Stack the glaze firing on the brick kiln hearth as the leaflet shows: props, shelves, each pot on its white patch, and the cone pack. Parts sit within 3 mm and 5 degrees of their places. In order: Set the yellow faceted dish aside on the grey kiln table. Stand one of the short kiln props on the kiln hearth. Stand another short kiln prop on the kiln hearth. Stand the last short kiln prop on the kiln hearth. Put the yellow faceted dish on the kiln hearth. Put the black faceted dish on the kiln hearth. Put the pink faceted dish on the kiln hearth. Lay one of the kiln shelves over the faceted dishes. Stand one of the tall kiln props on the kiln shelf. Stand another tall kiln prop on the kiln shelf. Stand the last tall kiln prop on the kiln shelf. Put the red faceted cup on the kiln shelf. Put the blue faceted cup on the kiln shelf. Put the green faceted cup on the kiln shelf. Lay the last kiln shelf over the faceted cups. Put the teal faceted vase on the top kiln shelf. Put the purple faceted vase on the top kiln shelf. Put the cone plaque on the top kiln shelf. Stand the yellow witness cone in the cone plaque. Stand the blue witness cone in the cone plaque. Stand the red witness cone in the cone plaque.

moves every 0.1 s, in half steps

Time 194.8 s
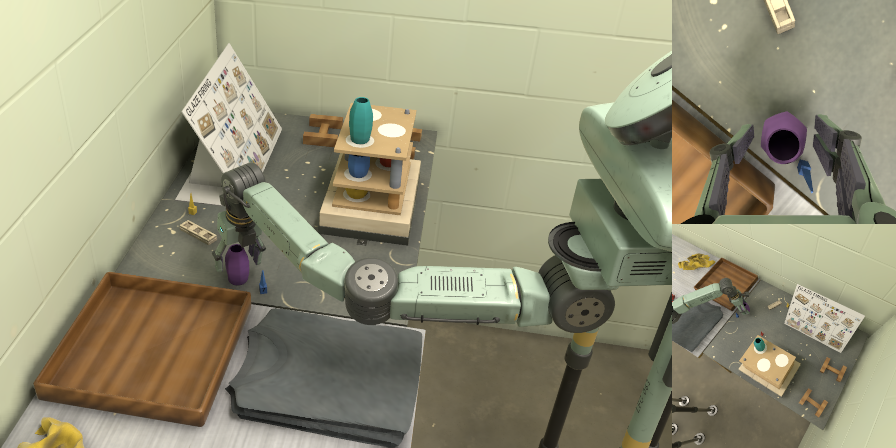C536 R454775594489597521587500549075e523730517

R500514500
hold
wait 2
R500500500500500500473
hold
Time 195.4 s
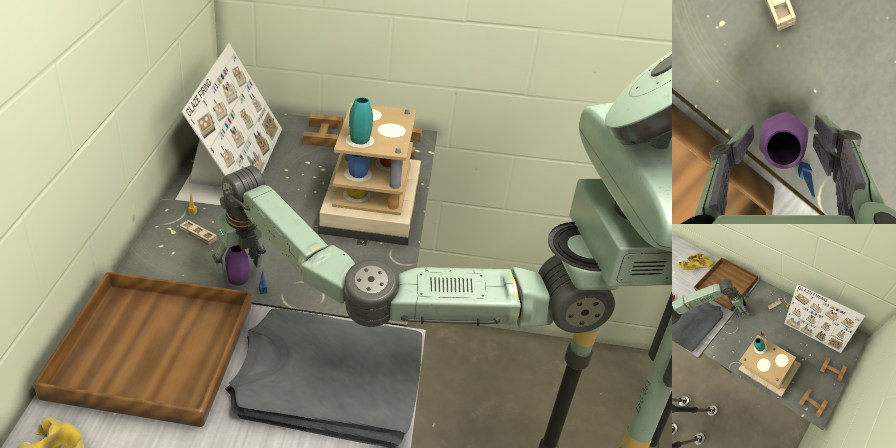C536 R454776594489597521587500549075e523731517

hold
hold
hold
hold
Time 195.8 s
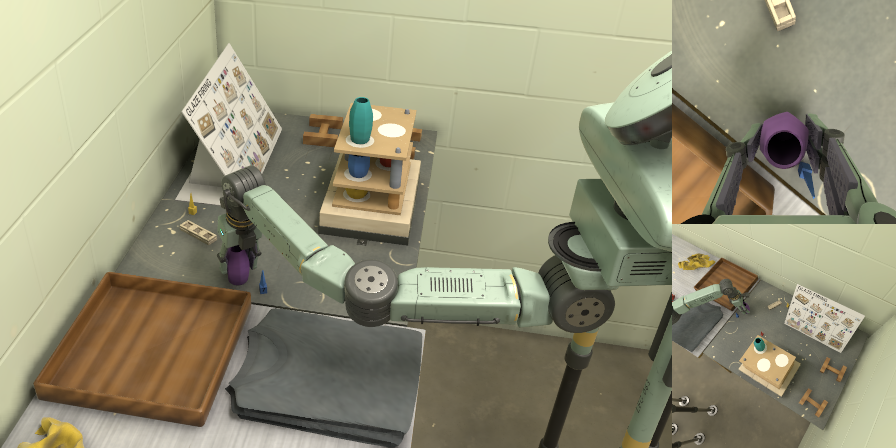C536 R454776594489597521587500549052e523731517

R500500500500500500492
hold
R500494500
R500482500
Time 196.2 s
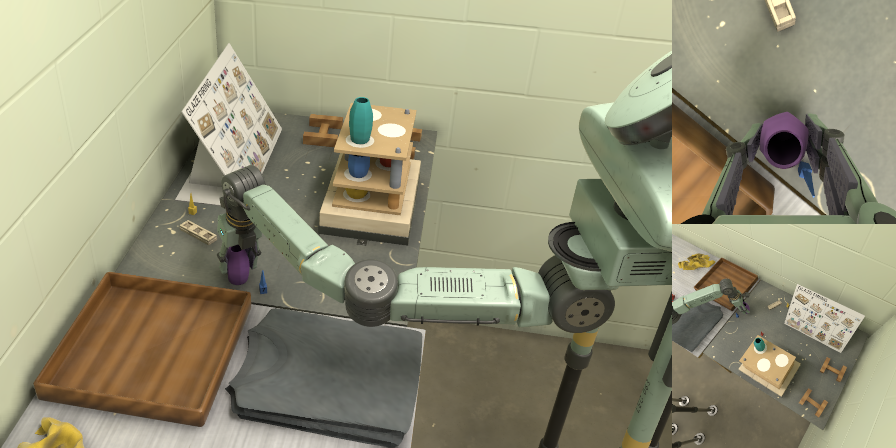C536 R454776594489597521587500549052e523730517

R503464499
R506444496
R519428488
R539418476
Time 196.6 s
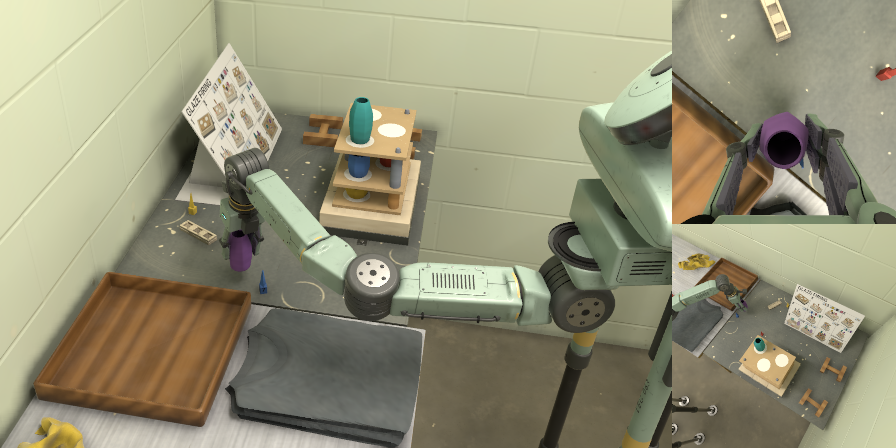C536 R457763592488597521587500549052e523725515

R555412465e501474445
R565406458e503474439
R568404455
R568404455501502498500
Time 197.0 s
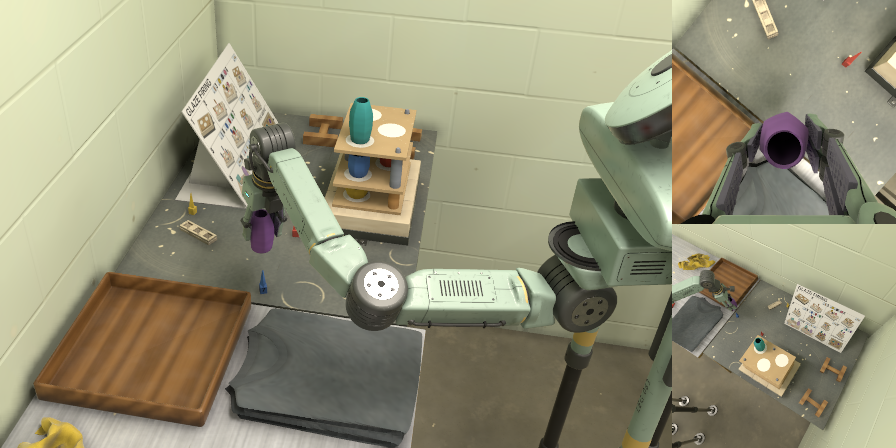C536 R471743583487597522587500549052e524719502

R566406454499508497500e516442444
R566410454499514497500e527418438
R562420459499518497500e528426446
R553438466501520498500e527442457
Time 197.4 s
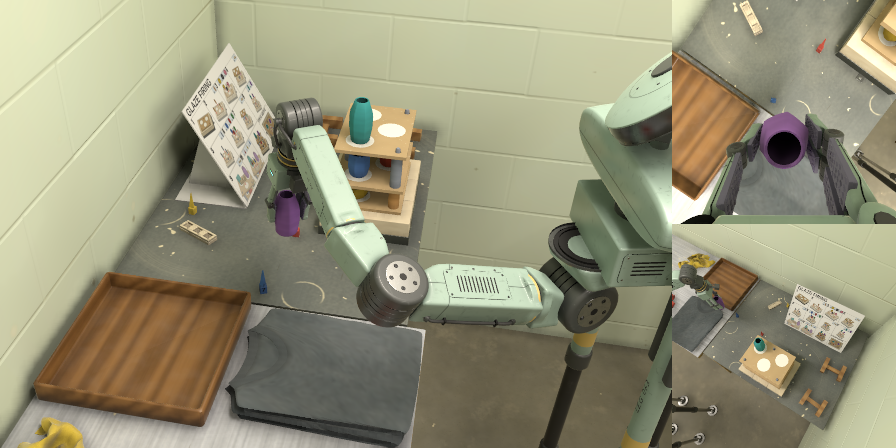C536 R484725574490597522592500539052e528705489

R542454477501518498500e523454466
R529472485501512498500
R515486493
R505496498
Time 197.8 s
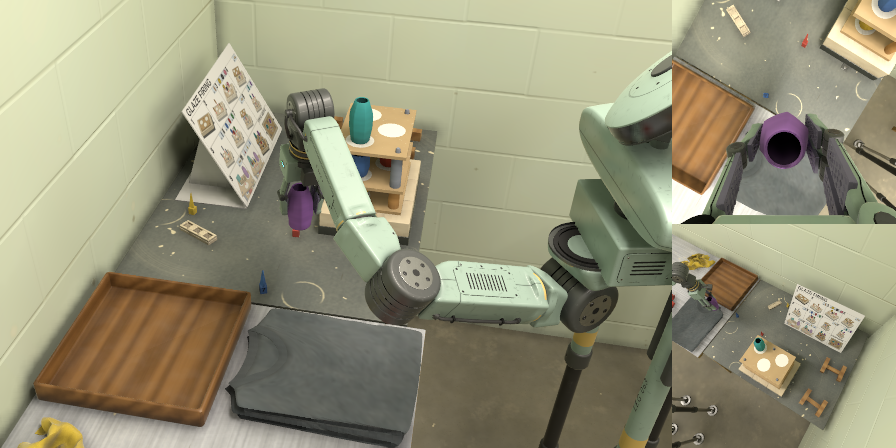C536 R490720571492597523595500533052e532699484

hold
hold
B501498498
B505494493
B510489487
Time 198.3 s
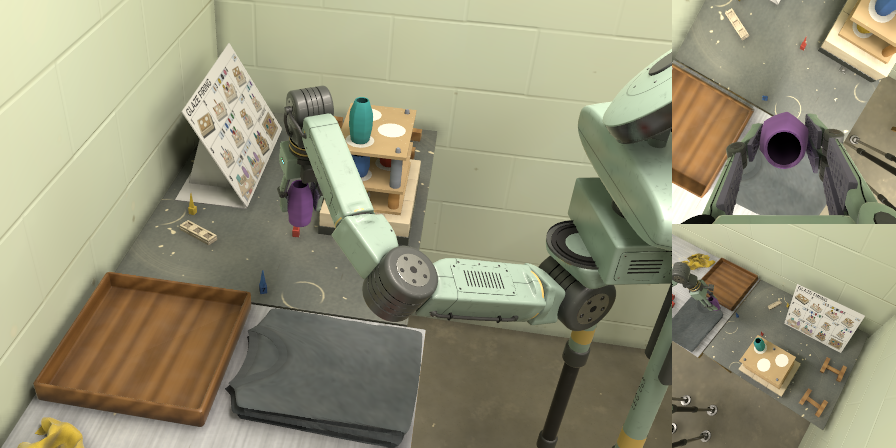C536 R489720575493597524595499531052e531699486

B516482479
B521476472
B526471466
B529467462
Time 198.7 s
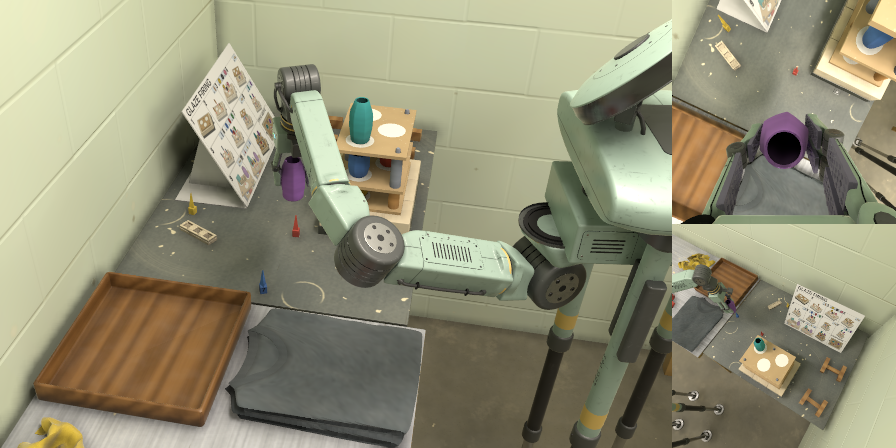C536 R485720601495597524597499523052e520699506

B532463457
R499500502 B533460454
B536457451
B537456450
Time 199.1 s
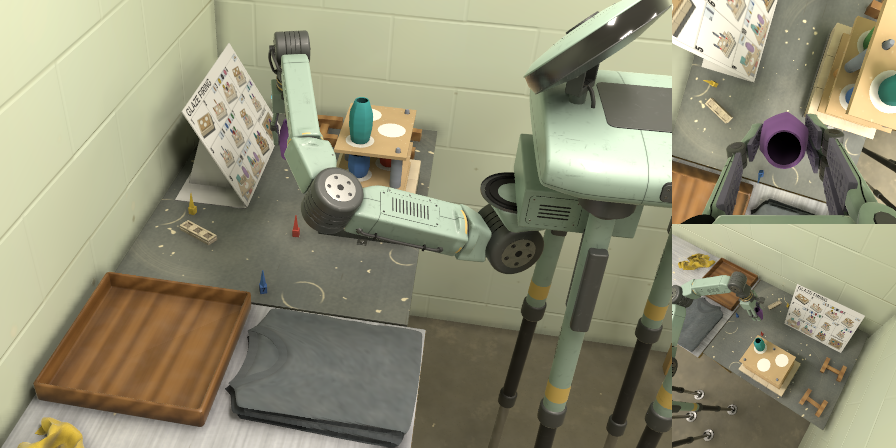C536 R483720643498597524600499509052e505699543

B537456449
B536456450
B534459452
B532462456
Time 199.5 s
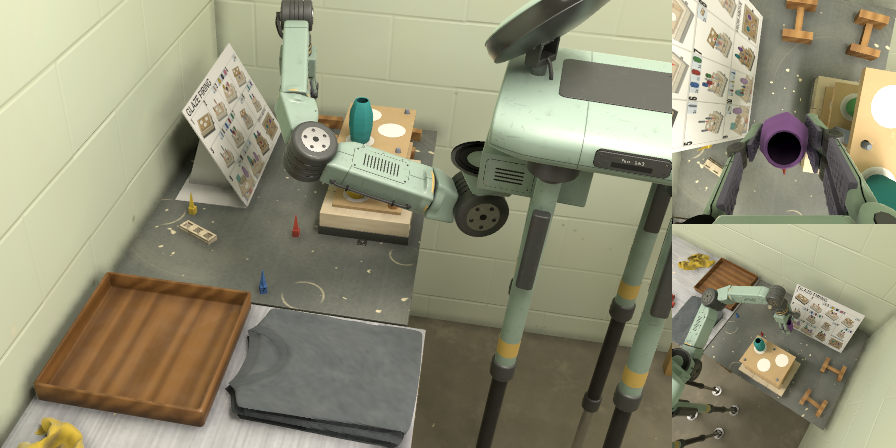C536 R487720687502597524600499495052e494699585

B530465459
B527468464
B523474470
B519479475
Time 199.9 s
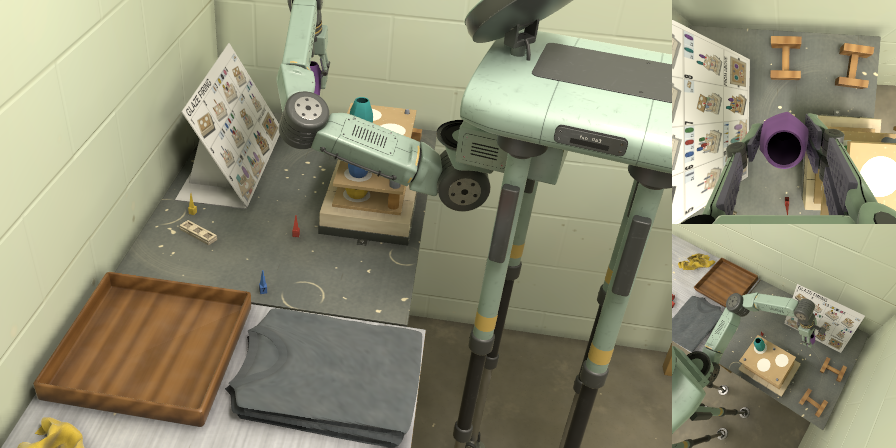C536 R494720717504597524599499484052e490699618

B513486483
B507492490
hold
hold
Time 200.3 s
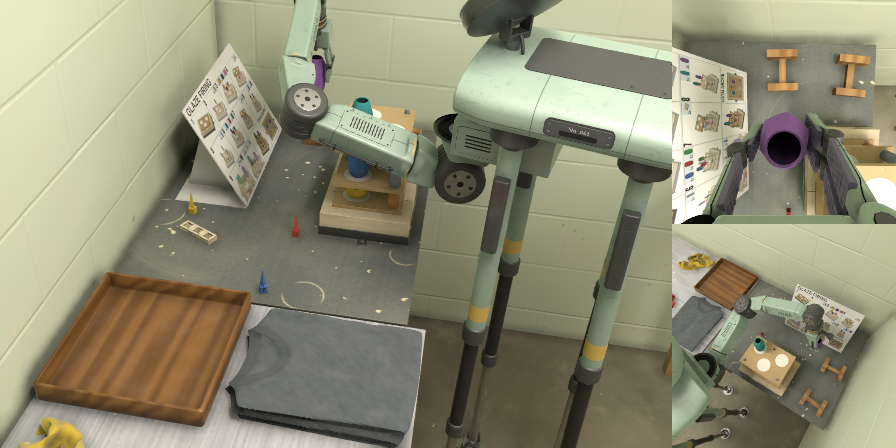C536 R497720724505597524598499482052e490699628

hold
hold
hold
hold
hold
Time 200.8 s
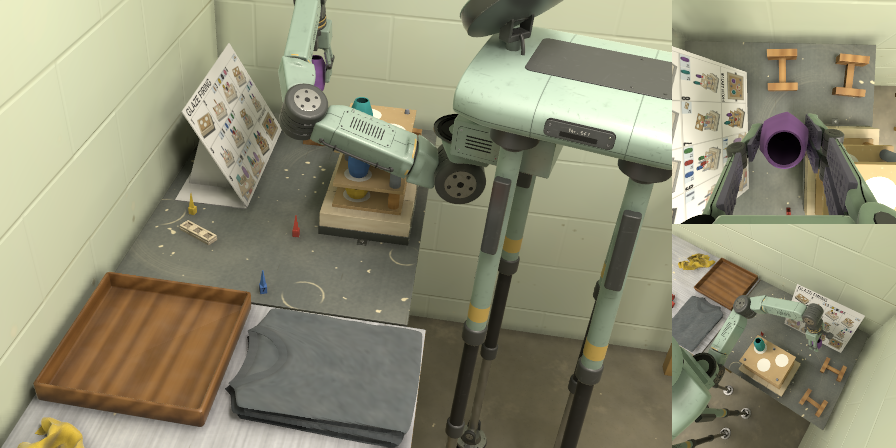C536 R496720724505597524598499482052e490699627

R503488497
R508474490
R522460474500506500500
R542452456500512500500
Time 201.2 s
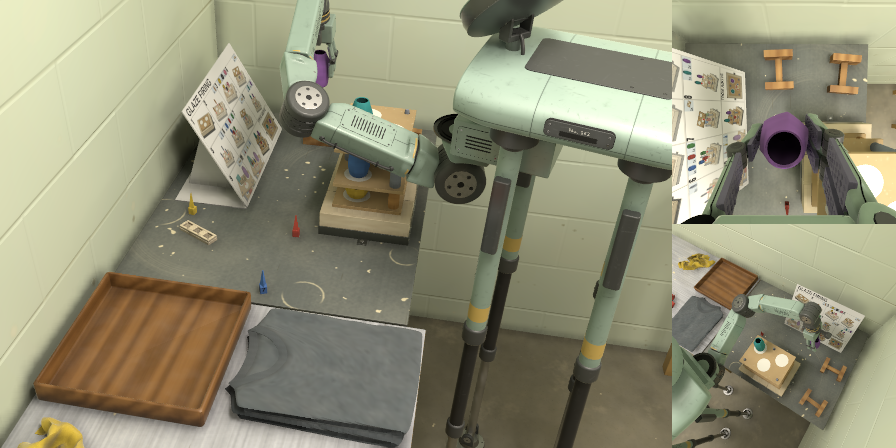C536 R500714720506597524598500479052e491697626

R562450435500520500500
R574454421500528500500
R581460413498534499500e504478442
R584470410498534499500e507476441
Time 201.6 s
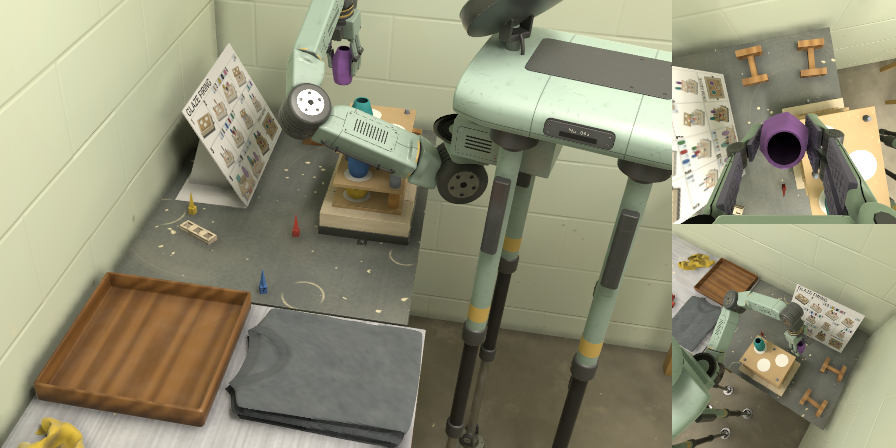C536 R516705703509597523592501460052e491693615

R579488418498528499500e503492450
R569506429498524499500
R548526450497514497500
R530536471497506497500
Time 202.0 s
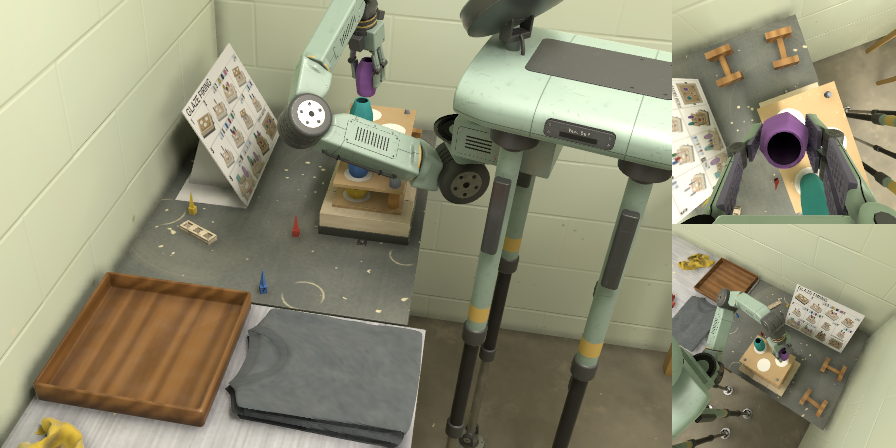C536 R528707690513597521585500448052e491693606

R514534486
R506526496
hold
R500504500
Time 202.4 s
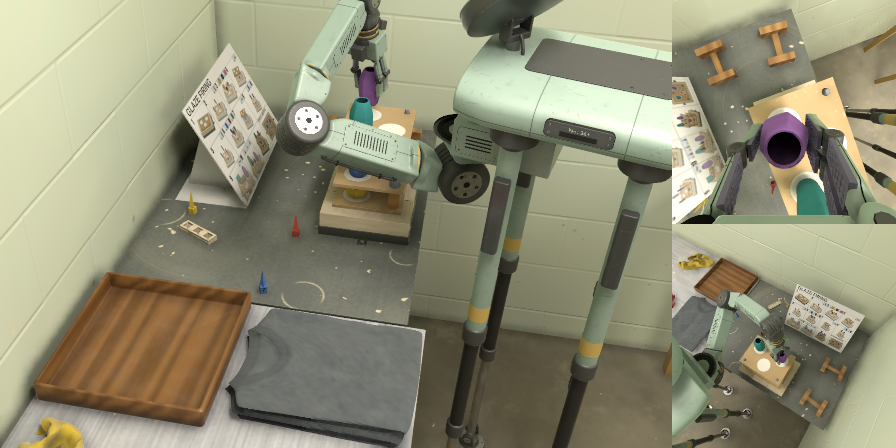C536 R530711689513597521585499447052e490696605

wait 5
R498500499
hold
hold
hold
R501506498
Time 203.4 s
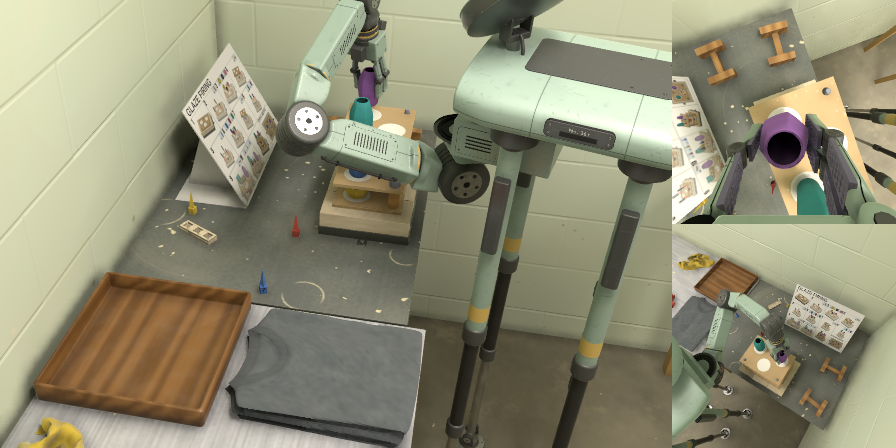C536 R529712689513597521585500447052e490697604

R501514498
R501524498500498500500
R500528500
R500524500
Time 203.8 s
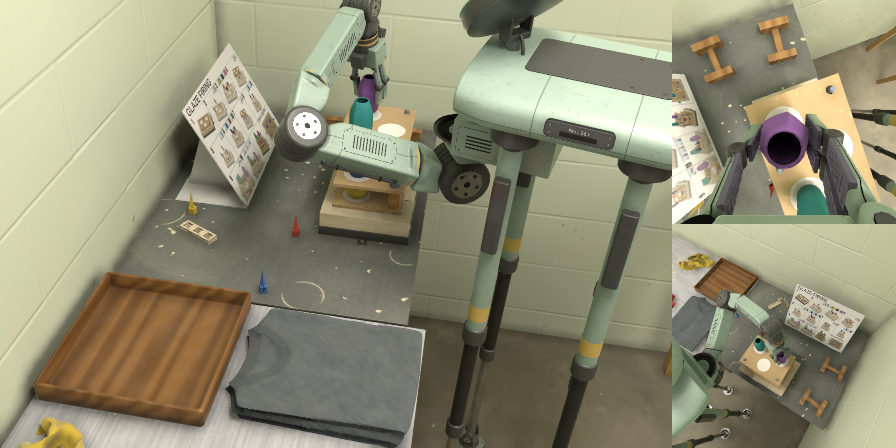C536 R529717689513597521585500448052e489699603

R500518500
R500512500
R500508500
hold
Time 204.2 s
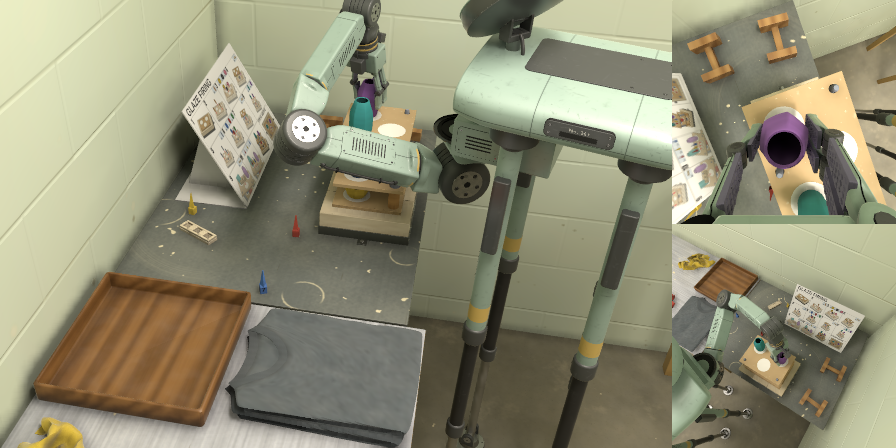C536 R529719689513597521585500448052e489701602

hold
hold
R500500500500500500519
hold
hold
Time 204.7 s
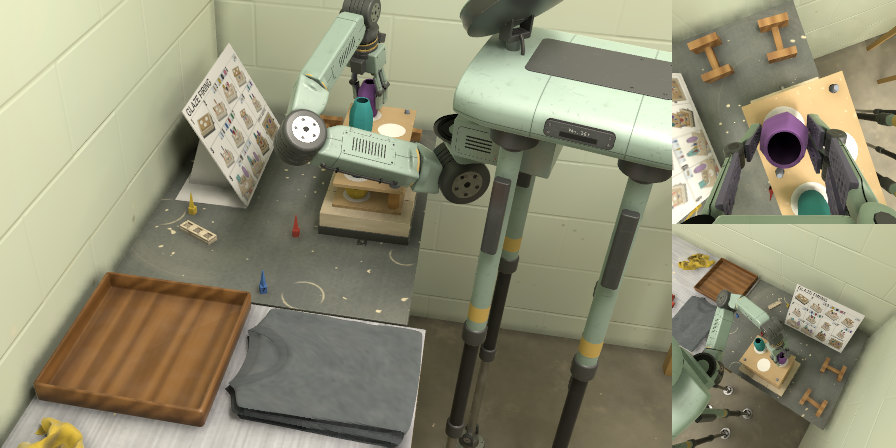C536 R529719689513597521585500448059e489701602

hold
hold
hold
R500492500
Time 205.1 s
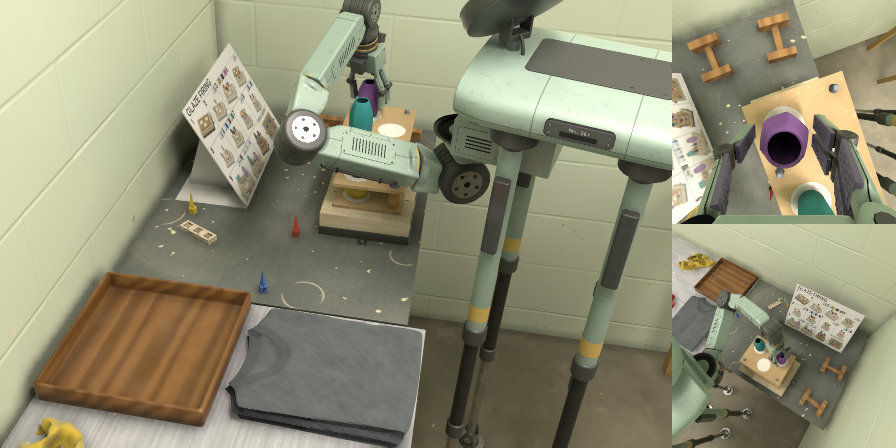C536 R529719689513597521585499448071e489701602

R500480500
R501460498
R499438497
R480426491
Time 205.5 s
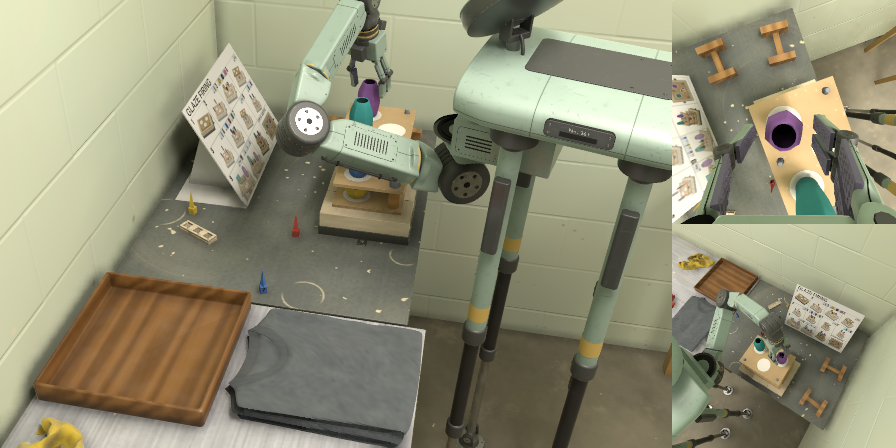C536 R529709688513597521585500448071e490696604

R451428478500498500500e518462475
R421448465500490500500e520468446
R401476455497480501500e516486438
R386504450495468502500e517496432
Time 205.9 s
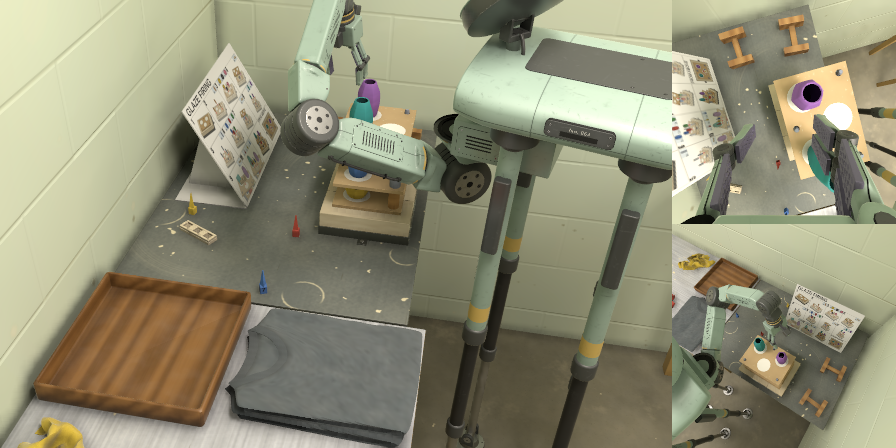C536 R511700680511597521590499457071e494690595

R388532450492458504500e526490424
R390550451492450505500e526492429
R390562451490446503500
R395568451491446501500
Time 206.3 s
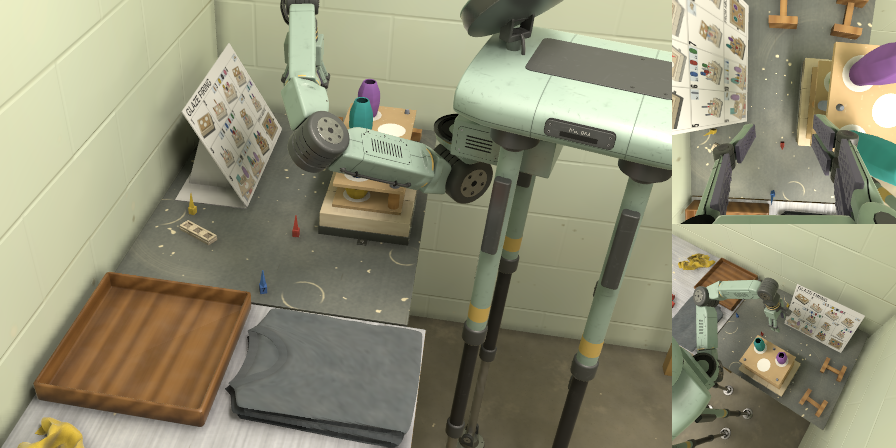C536 R488711670503599517600499492071e498690581

R396574451491444501500
R401576451489444502500
R405580450489444500500
R407582451492446499500
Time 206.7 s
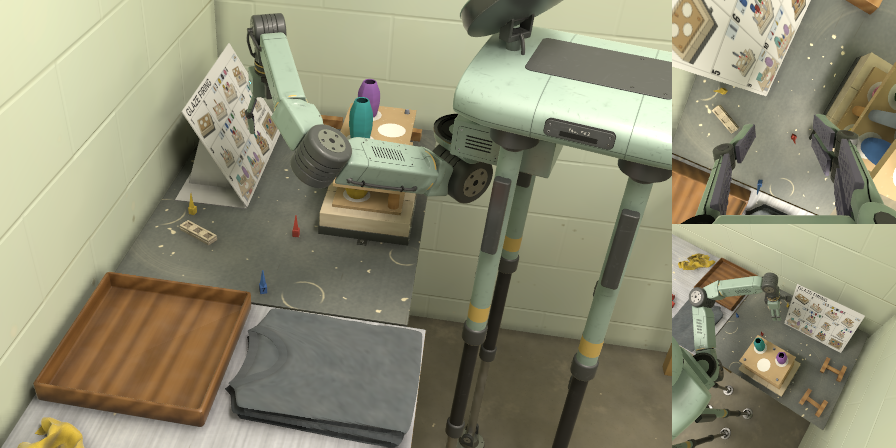C536 R467727659498600509594499533071e500694574

R407586451492444499500
R410586450491444497500
R412588450491446497500
R412588450492452497500
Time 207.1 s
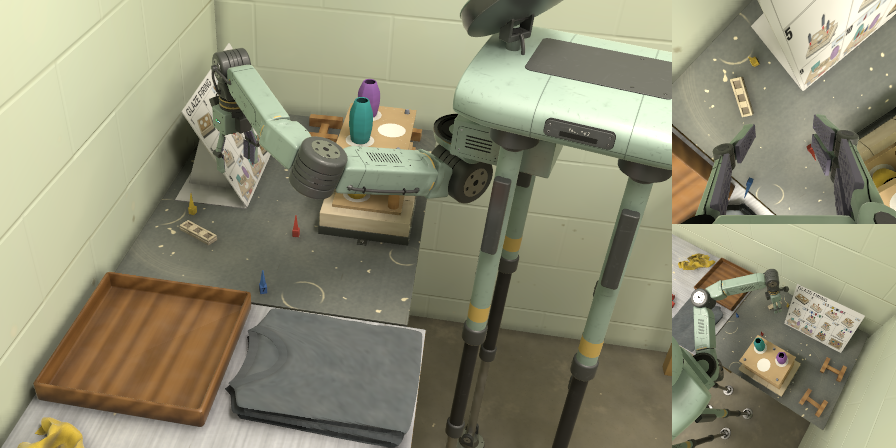C536 R448746648499600502574499567071e498700572

R413586453494462498500
R416586456498474499500
R419586460498486499500
R435578468499494502500
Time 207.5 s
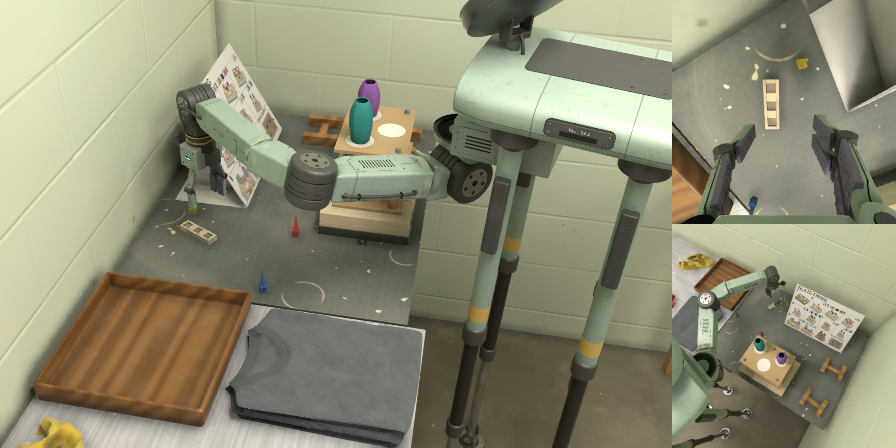C536 R430764638501600500562499579071e495708575

R456572480
R477558492
R492538499
R497520501
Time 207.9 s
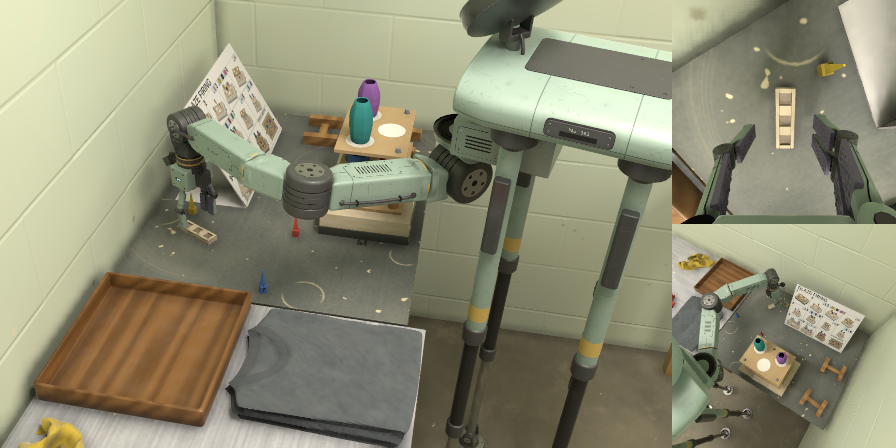C536 R426774636500600500562500579071e493715576

R500510500500500500500
hold
hold
hold
R501512503500500500481
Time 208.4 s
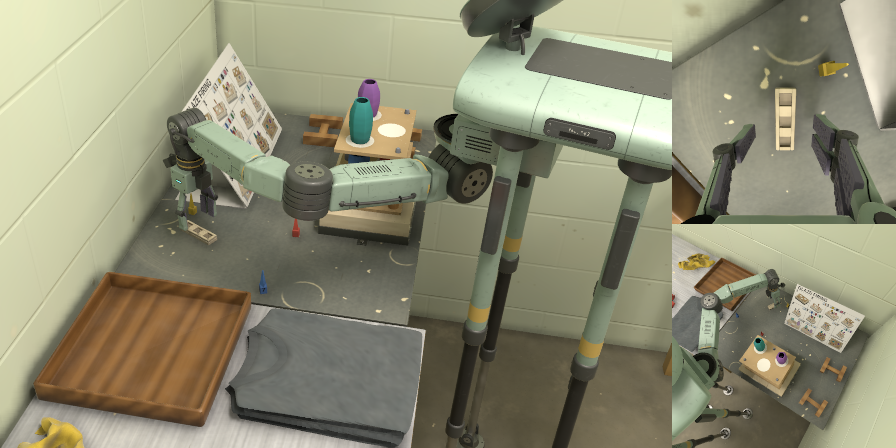C536 R426775636500600500562500579071e493715576

R502526505
R503538503
R501540503
R500534500
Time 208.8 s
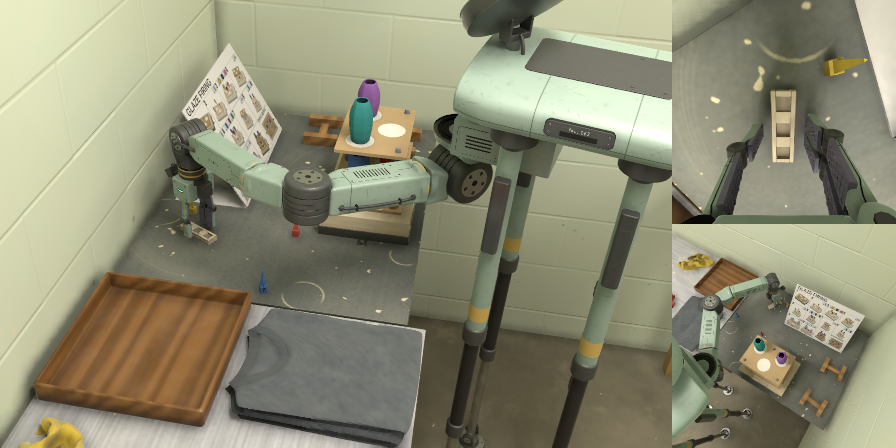C536 R426783637500600500562500579052e493719576

R500522500
hold
hold
hold
R500500500500500500473
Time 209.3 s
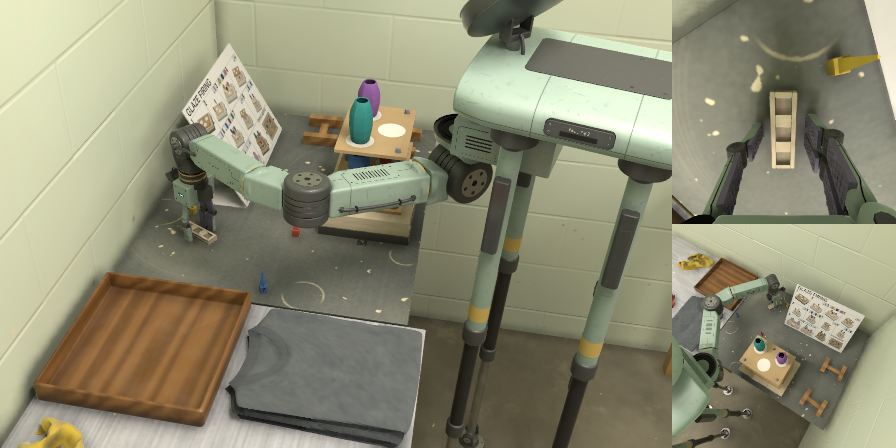C536 R426785636500600500562500579052e493720575

hold
hold
hold
hold
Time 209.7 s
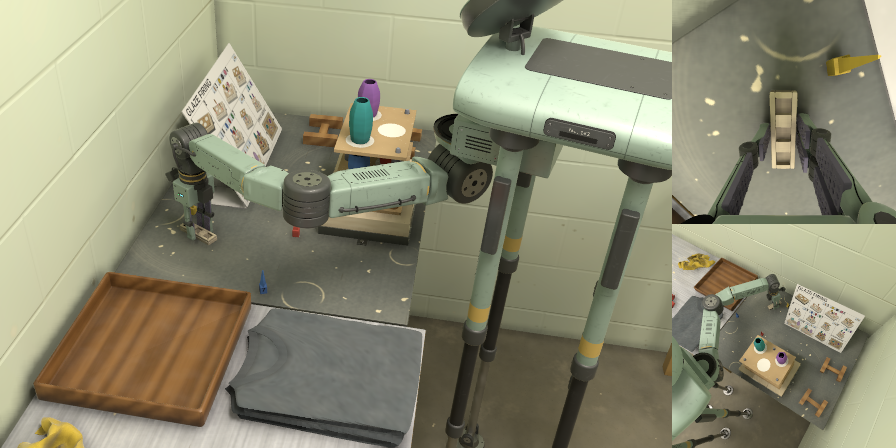C536 R426785636500600500562500579029e493720575

hold
R500500500500500500493
hold
R500494500500500500504
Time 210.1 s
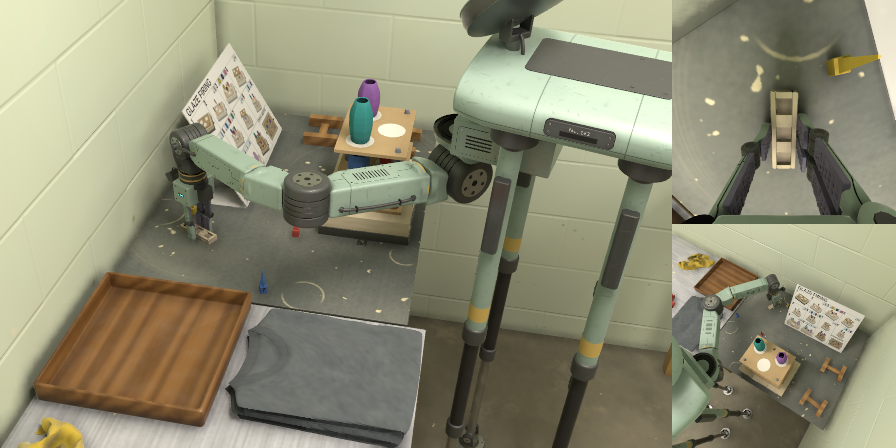C536 R426785636500600500562500579029e493720575

R499482502
R505460504
R513438505
R528418510
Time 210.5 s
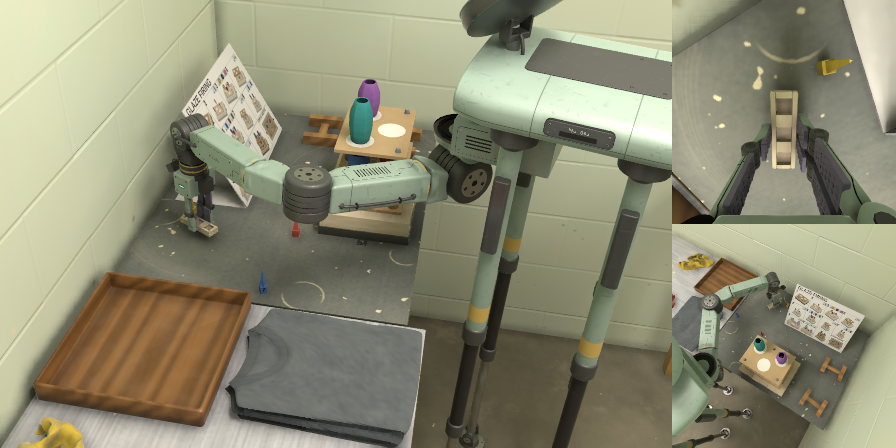C536 R427777637500600500562500579029e493716575

R550406521
R568402529500504500500
R576404530501508498500
R578404531501514498500e516456491
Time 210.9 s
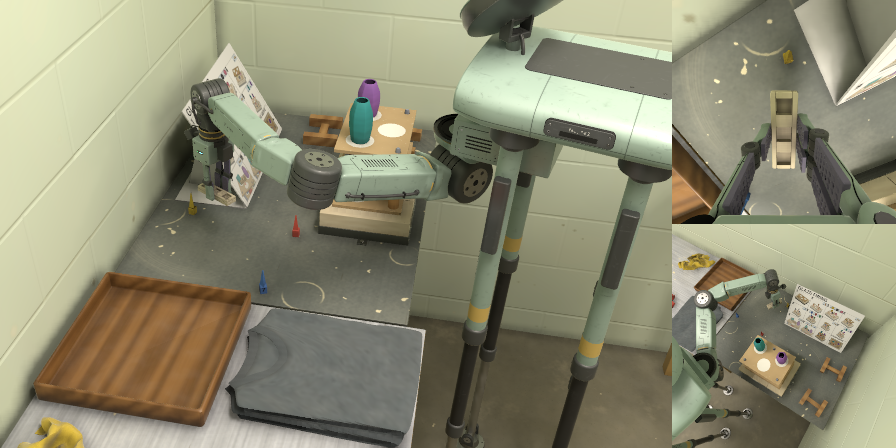C536 R440757642499600500564500577029e497705572

R579406533499520497500e513460499
R581408534499524497500
R582408537501530498500
R584410537501532498500
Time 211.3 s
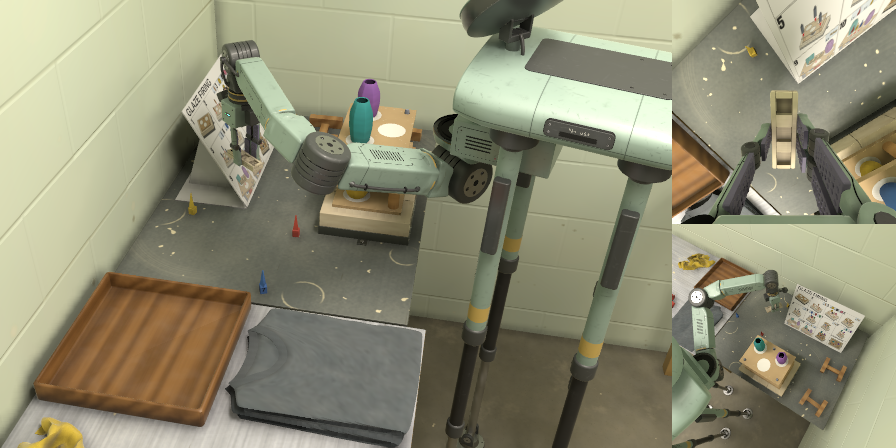C536 R458737650499600500576500565029e500696572

R584412537499534497500
R588412539499534497500
R589416537501532498500
R592418534501534498500
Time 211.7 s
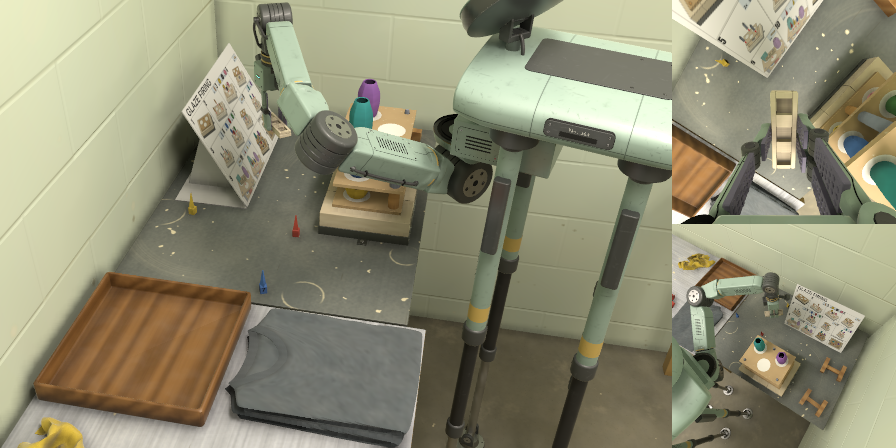C536 R476718658500600500589500545029e502687576

R595422531501534498500
R602428529501534498500
R605434526500532500500
R611438522498534499500
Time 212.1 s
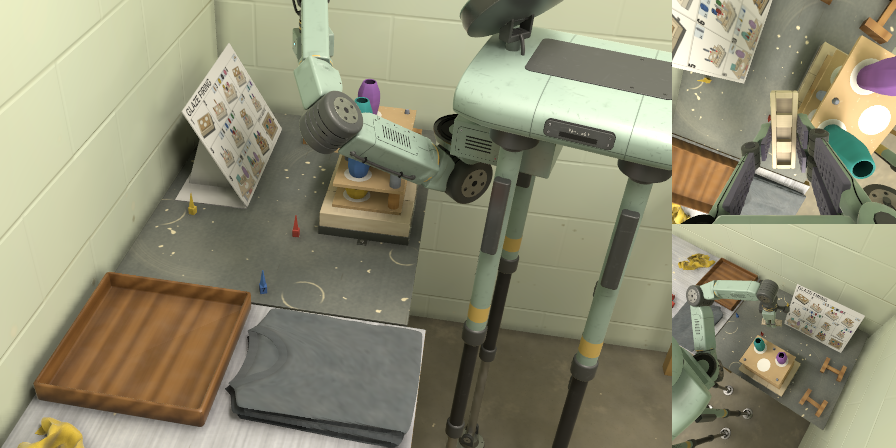C536 R497703664499600500598501522029e505678581

R615446517499534497500
R621460513501534498500
R622476511501532498500
R619502512499530497500
